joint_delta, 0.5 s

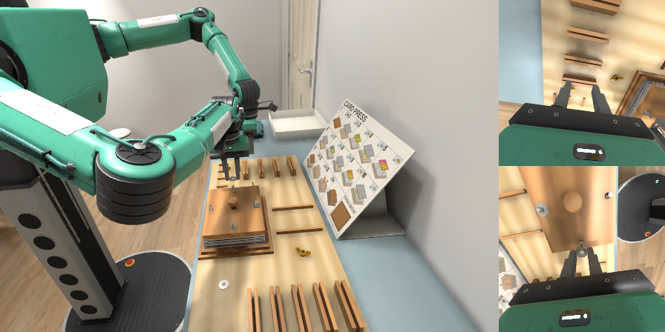R joints 68 27 -87 103 70 -88 -15, 524 -61 932, -1 0 -100, -100 0 1, 22. L joints 96 26 -125 94 -86 58 66, 590 133 923, 0 0 -100, 0 -100 0, 40. Torso joints 739. Base. Camera 575 -731 1360, 0 86 -51, 100 -5 -7

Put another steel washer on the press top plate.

R491505482494484524497499 B500500500
